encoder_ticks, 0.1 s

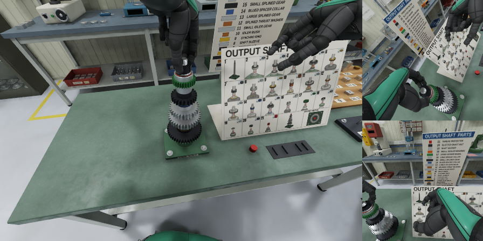R joints 106 76 -66 122 -84 61 -118, 501 -158 300, 0 61 -79, 100 0 1, 32, tips 16 15 125, 15 79 126, 6 44 74, -10 40 66, -21 39 60. L joints 121 40 -74 116 82 -90 62, 469 39 297, -1 -1 -100, -96 27 1, 29, tips 15 -25 125, 24 -69 125, 7 -69 125, -10 -40 65, -22 -39 59. Torso joints 155. Base. Camera 191 10 431, 66 9 -75, 11 -99 -3
3253,2914,1296,3435,1096,2740,706,32,16,15,125,15,79,126,6,44,74,-10,40,66,-21,39,60,3429,2501,1206,3373,2984,1020,2748,29,15,-25,125,24,-69,125,7,-69,125,-10,-40,65,-22,-39,59,155,0,0,2048

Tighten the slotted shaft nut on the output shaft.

3253,2911,1295,3435,1092,2741,710,32,16,15,125,15,79,126,6,44,74,-10,40,66,-22,40,59,3446,2479,1191,3373,2962,975,2837,13,15,-26,125,24,-67,125,7,-68,125,-10,-40,66,-22,-39,59,156,0,0,2048
